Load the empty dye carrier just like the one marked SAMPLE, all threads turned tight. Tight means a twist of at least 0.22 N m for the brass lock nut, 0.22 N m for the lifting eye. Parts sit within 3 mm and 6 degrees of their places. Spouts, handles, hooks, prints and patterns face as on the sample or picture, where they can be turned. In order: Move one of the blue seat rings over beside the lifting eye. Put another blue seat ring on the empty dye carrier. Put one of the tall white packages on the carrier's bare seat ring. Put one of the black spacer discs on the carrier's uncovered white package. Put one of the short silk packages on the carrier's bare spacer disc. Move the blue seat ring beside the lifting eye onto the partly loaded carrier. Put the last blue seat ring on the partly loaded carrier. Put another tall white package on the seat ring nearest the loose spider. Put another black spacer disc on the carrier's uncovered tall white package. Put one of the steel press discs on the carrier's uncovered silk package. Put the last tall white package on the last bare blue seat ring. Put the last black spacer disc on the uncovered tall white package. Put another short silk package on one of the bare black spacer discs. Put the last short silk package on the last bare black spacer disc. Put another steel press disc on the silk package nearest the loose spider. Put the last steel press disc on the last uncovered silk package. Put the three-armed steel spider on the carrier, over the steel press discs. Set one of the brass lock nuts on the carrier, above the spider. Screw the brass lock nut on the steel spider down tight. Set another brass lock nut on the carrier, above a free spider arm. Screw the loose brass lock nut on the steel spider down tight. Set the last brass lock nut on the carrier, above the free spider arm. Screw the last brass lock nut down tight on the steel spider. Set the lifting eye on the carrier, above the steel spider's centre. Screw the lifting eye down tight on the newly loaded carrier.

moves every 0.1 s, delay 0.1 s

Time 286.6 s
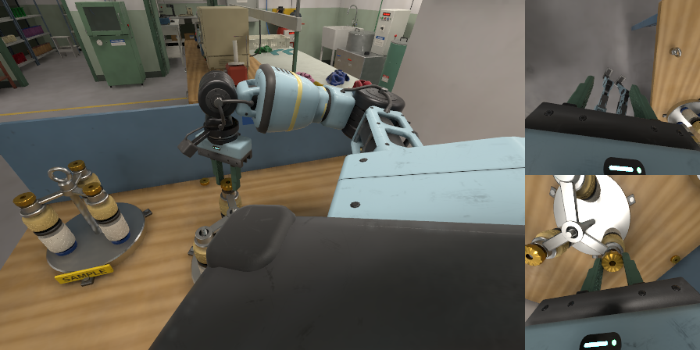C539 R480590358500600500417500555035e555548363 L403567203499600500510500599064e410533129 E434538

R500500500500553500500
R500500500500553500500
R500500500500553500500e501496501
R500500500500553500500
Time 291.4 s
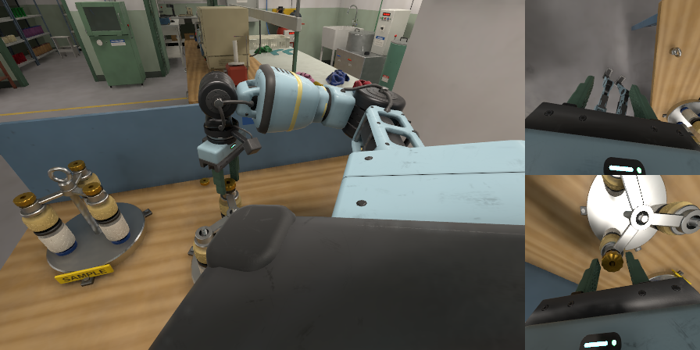C539 R480591358500600500458500409046e555548363 L403567203499600500510500599064e410533129 E434538

hold
R500500500
hold
R500500500500502500460
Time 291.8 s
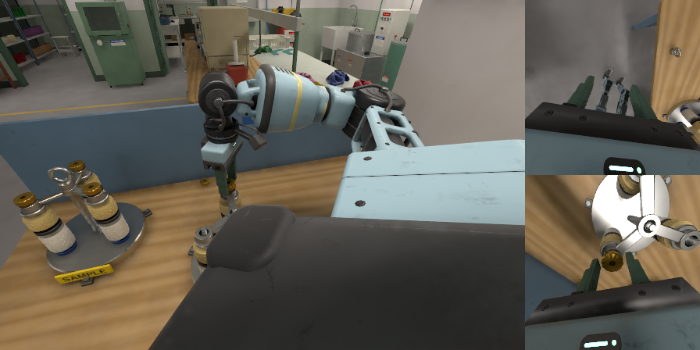C539 R480591358500600500473500404046e555548363 L403567203499600500510500599064e410533129 E434538

R500500500500512500460
R500500500500525500460
R500500500500538500490
R500500500500547500490
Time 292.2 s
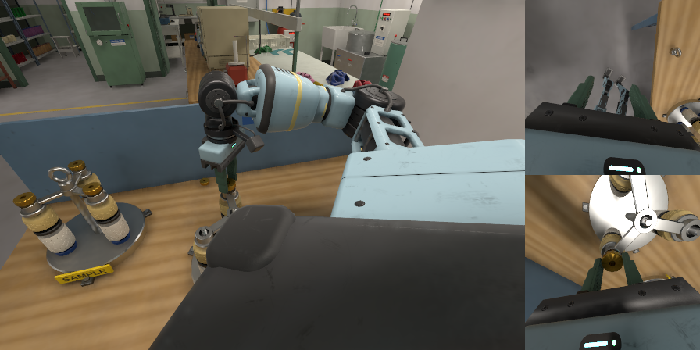C539 R480591358500600500456500410034e555548363 L403567203499600500510500599064e410533129 E434538

R500501500500551500490
R500501500500553500500
R500501500500553500500
R500501500500553500500
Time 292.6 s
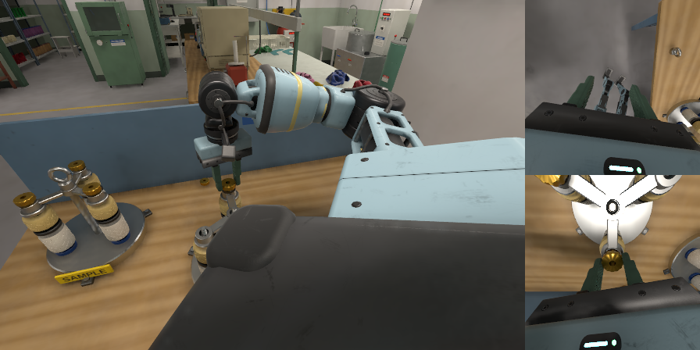C539 R480591358500600500407500462034e555548363 L403567203499600500510500599064e410533129 E434538

R500501500500553500500
R500501500500553500500
R500501500500553500500
R500501500500553500500
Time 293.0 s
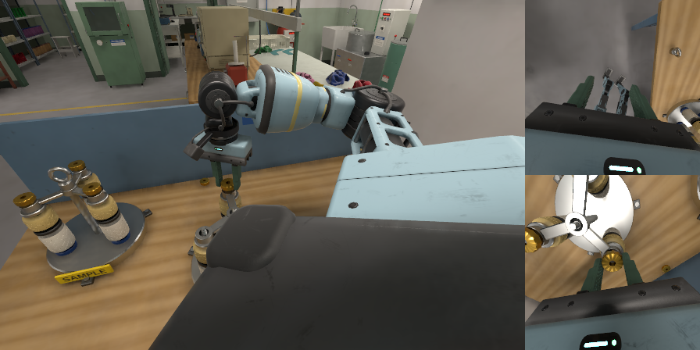C539 R480591358500600500408500539034e555548363 L403567203499600500510500599064e410533129 E434538

R500501500500552500500e501496501
R500501500500552500500
R500501500500553501500
R500501500500553501500
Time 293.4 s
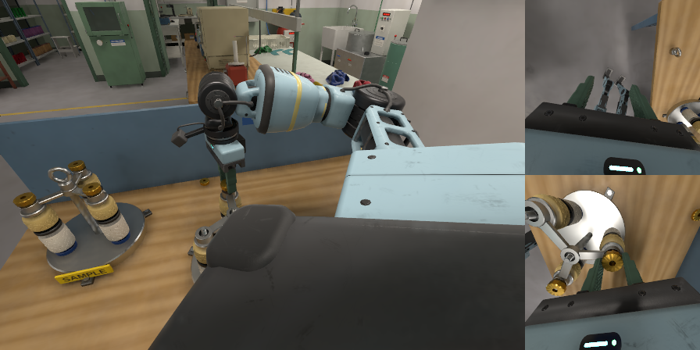C539 R480591358500600500461500592034e555548363 L403567203499600500510500599064e410533129 E434538

R500501500500553500500
R500501500500553500500
R500501500500553500500
R500501500500553500500
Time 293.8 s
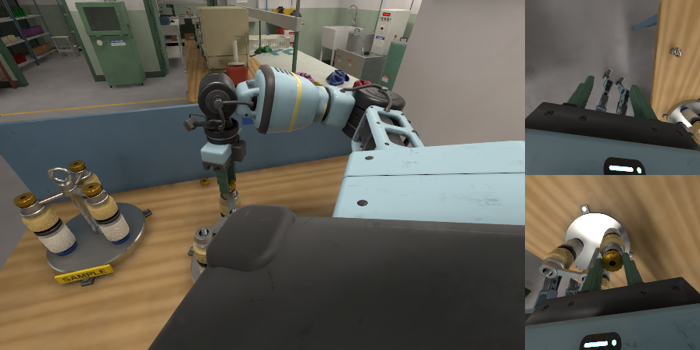C539 R480591358500600500547500589034e555548363 L403567203499600500510500599064e410533129 E434538

R500501500500553500500
R500501501500553501500
R500501501500553501500
R500501501500553500500
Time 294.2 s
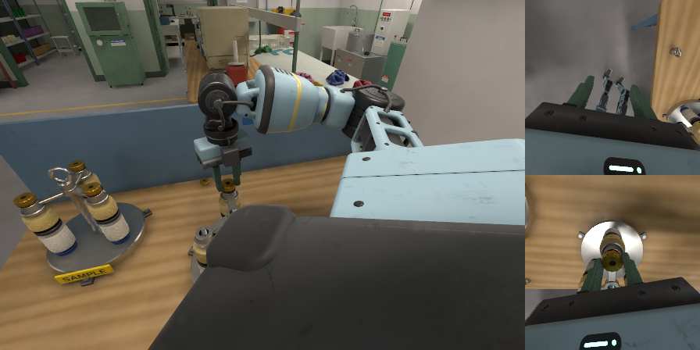C539 R480591358500600500592500539034e555548363 L403567203499600500510500599064e410533129 E434538

R500501501500553500500
R500501501500553500500
R500501501500553501500
R500501501500551501500
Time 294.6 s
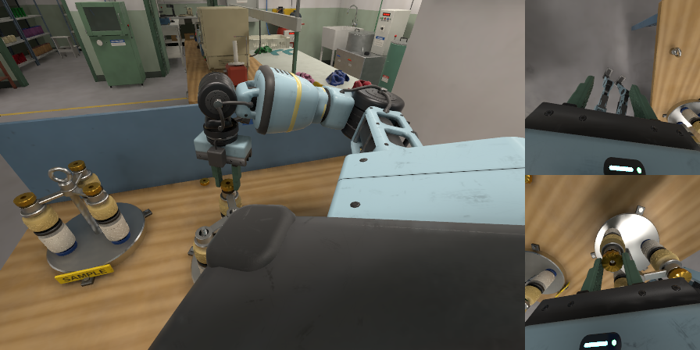C539 R480591358501600500593500463034e555548363 L403567203499600500510500599064e410533129 E434538

R500501501500543500500
R500501501500530500512
R500501500500506500500
R500500500500482501500
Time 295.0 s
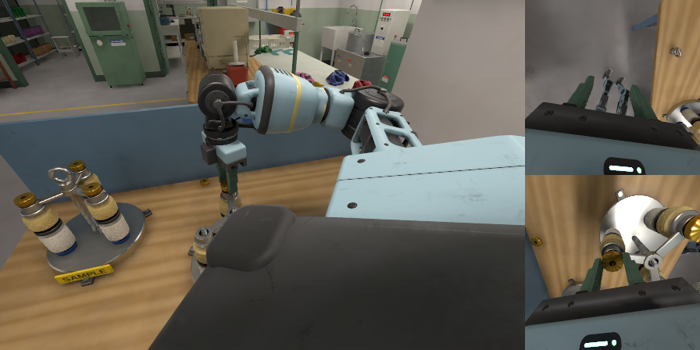C539 R480591358501600500554500416044e555549363 L403567203499600500510500599064e410533129 E434538

R500499500500463500500
R500499500500452500500
R500500500500448500500e500497501
R500500500500448500500
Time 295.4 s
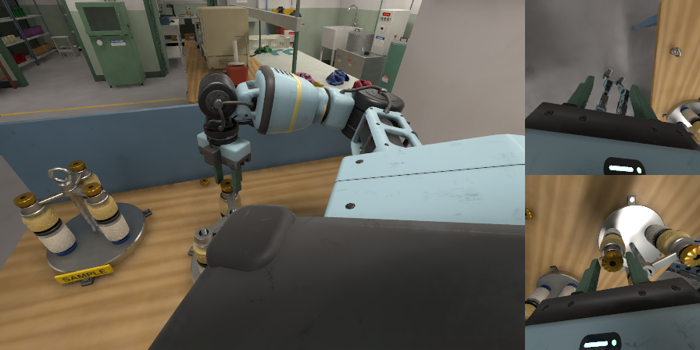C539 R479591358500600500586500449046e555549363 L403567203499600500510500599064e410533129 E434538

R500500500500447500500
R500500500500447500500
R500500500500447500500
R500500500501448500500
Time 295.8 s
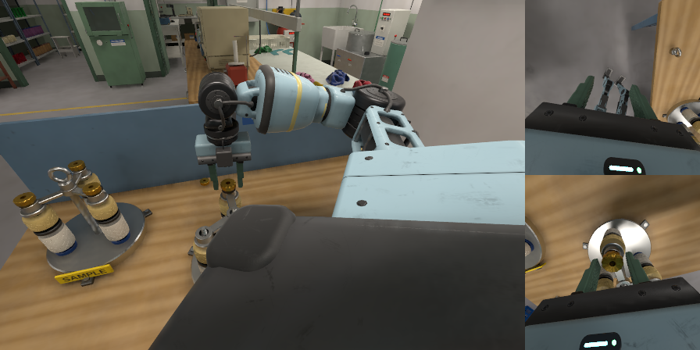C539 R480591358500600500597500524046e555548363 L403567203499600500510500599064e410533129 E434538

R500500500501448500500
R500500500500447500500
R500500500500447500500
R500500500500447500500
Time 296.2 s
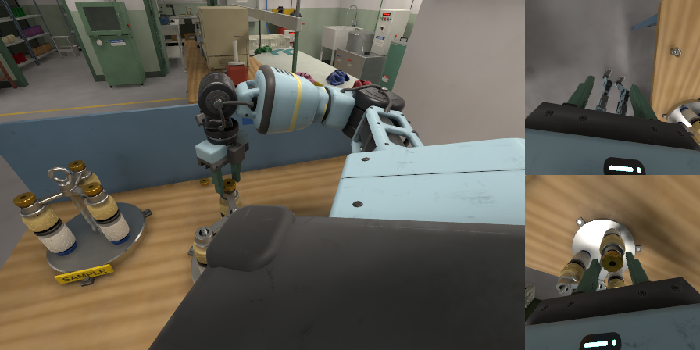C539 R480591358500600500552499585046e555548363 L403567203499600500510500599064e410533129 E434538

R500500500500447500500
R500500500500448500500
R500500500500448500500
R500500500500447500500
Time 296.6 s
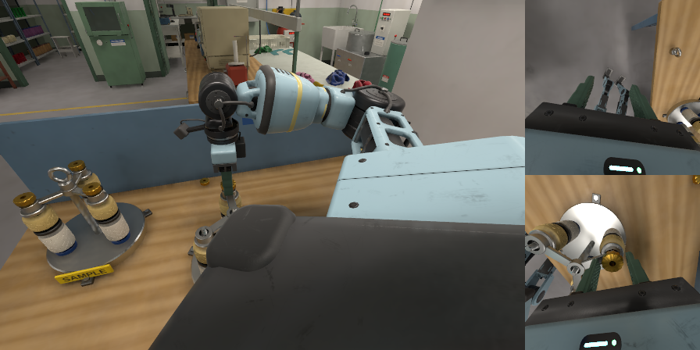C539 R480591358500600500477500597046e555548363 L403567203499600500510500599064e410533129 E434538

R500500500500447500500
R500500500500447500500e500497501
R500500500500447500500
R500500500500447500500
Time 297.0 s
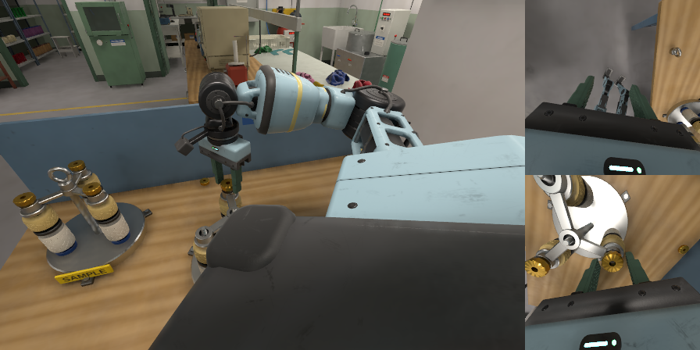C539 R480591358500600500415500553046e555548363 L403567203499600500510500599064e410533129 E434538

R500501500500447500500
R500500500500448500500
R500500500501448500500
R500500500501447500500
